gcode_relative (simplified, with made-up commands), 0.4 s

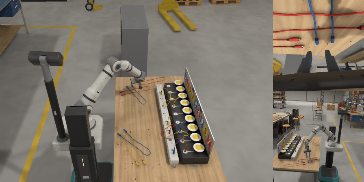R 578 -395 79, 61 26 -75, -38 92 0, 32. Base. Camera -1344 -327 1480, 79 -4 -62, -4 -100 1

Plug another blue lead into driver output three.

G91 G1 X8.6 Y4.0 Z-15.8 A0.6 B-1.5 C-0.6 S31.6
